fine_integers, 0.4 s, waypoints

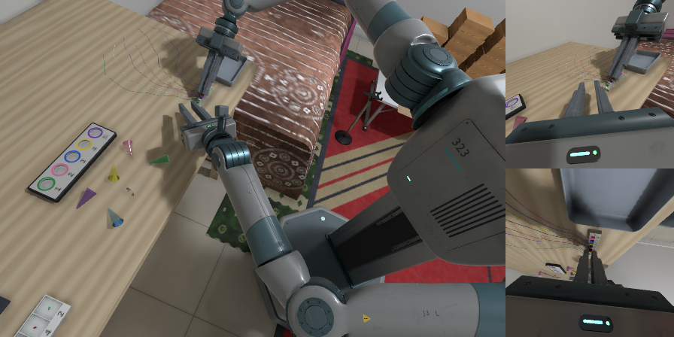R 447 -566 34, 47 53 -70, -75 67 0, 7. L 514 -486 55, 13 -93 -34, -99 -14 0, 24. Camera 656 47 651, -35 -42 -84, -91 35 21
44734,-56559,3420,-9766,21822,4107,681,51385,-48617,5473,15805,-13734,11033,2365

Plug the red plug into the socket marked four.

44714,-56584,3081,-9767,21824,4111,429,51385,-48620,5468,15807,-13736,11034,2365
